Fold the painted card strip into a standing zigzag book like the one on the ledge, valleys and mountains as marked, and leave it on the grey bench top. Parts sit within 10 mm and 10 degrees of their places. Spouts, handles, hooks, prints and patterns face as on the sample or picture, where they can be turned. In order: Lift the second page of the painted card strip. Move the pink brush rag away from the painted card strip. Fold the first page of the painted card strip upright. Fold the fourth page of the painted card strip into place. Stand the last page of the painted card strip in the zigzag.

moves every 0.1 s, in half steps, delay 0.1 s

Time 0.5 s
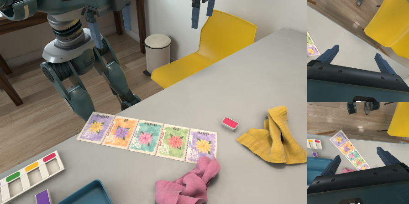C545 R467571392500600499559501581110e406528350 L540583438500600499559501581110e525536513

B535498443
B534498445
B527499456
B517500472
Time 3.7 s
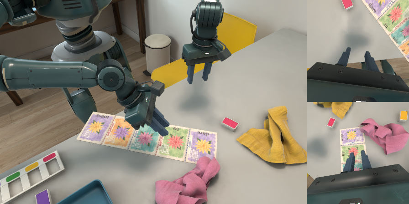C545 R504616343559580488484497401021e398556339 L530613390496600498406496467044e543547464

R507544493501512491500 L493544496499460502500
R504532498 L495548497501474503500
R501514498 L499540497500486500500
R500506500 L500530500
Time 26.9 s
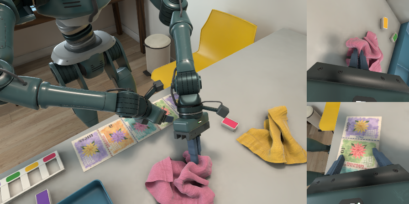C545 R499637378540576552579500439086e406571345 L523632326510579440437458435004e512569431

L505506470482496502500
L505506470484496502540
L504506479487498501500
L501504487493498500500
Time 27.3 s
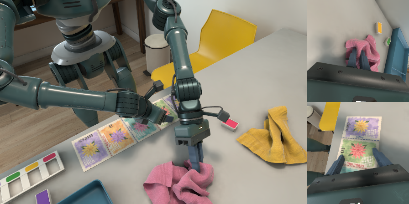C545 R499637378540576552579500439086e406571345 L524633320511572431440450438015e506571428

L504502493
L500502496
hold
hold
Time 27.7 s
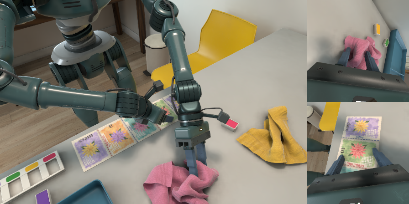C545 R499637378540576552579500439086e406571345 L524633319512570430440449439044e504572427

L500494500
L501484503
L503470507500502500500
L502460511503502499500
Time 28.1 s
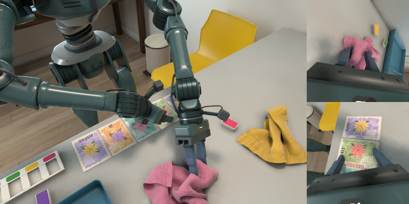C545 R499637378540576552579500439086e406571345 L524631319512570429440449439044e506571428

L502456518508506495500
L504458524514510493500
L508464529520514491500
L508472532524516489500
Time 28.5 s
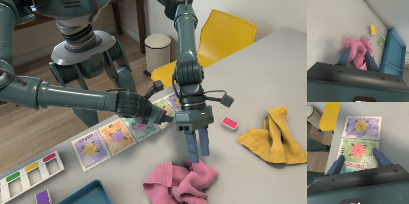C545 R499637378540576552579500439086e406571345 L524621324511575434434456439044e516565433

L508478529523516486500
L507484526522516488500
L507490519516510494500
L505494510509506497500
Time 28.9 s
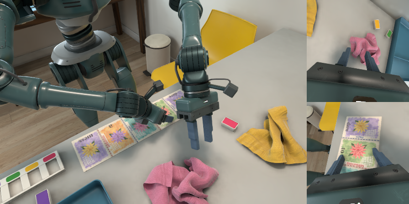C545 R499637378540576552579500439086e406571345 L526616331511583446424472441044e520559434

hold
L501502498503502499500
L501502498
hold
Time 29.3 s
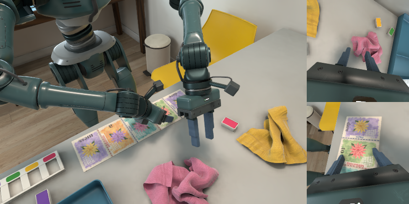C545 R499637378540576552579500439086e406571345 L526615331511585448422475442044e520557434

L502502501
L502504511503500499500
L504506527509502501500
L505508551515504503500e532484528
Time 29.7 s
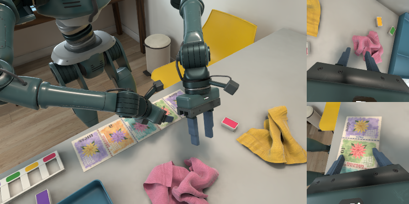C545 R499637378540576552579500439086e406571345 L526615334511586450422476442044e521557434

L507508574520504506500
L508510594526506507500
L510512606531508508500
L510510614531508508500
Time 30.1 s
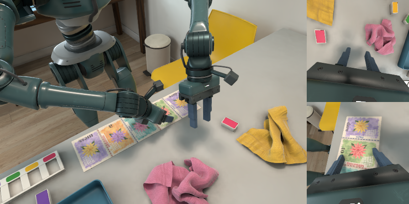C545 R499637378540576552579500439086e406571345 L528617351505593464420482442044e530554443

L510510614531508508500
L510514609532508506500
L508518601529506507500
L508524584524504506500
